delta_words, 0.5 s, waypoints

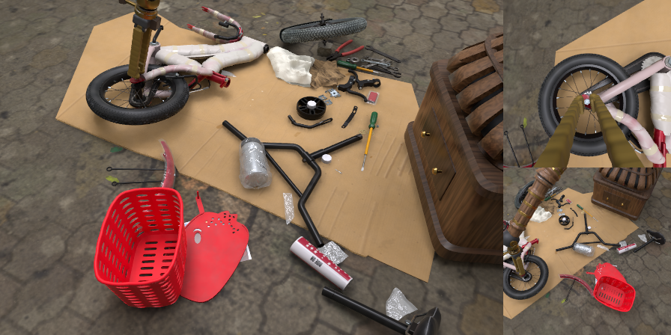R -385 852 1234, -31 95 1, 31 9 95, 15. Camera 1033, 1 74 67, 100 -1 0

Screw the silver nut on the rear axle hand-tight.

R down 2 near 1 tipnear 16 cw 50 tipleft 1 close 3
